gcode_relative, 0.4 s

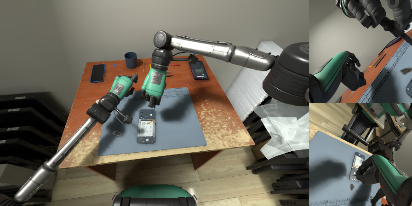R 464 -6 847, 8 7 -99, -96 26 -6, 0, tips 13 38 125, 21 48 122, 4 54 123, -9 33 67, -19 34 62. L 583 95 824, 73 -26 -63, -52 38 -76, 10, tips 17 -29 107, 18 -65 108, 6 -43 74, -10 -40 66, -21 -40 60. Base. Head 0 44. Camera 148 0 1258, 60 0 -80, 0 -100 0

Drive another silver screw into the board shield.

T1 G91 G1 X0.0 Y0.2 Z-0.7 A0.0 B0.0 C0.0 S0.4
T2 G91 G1 X0.0 Y0.0 Z0.0 A0.0 B0.0 C0.0 S10.3
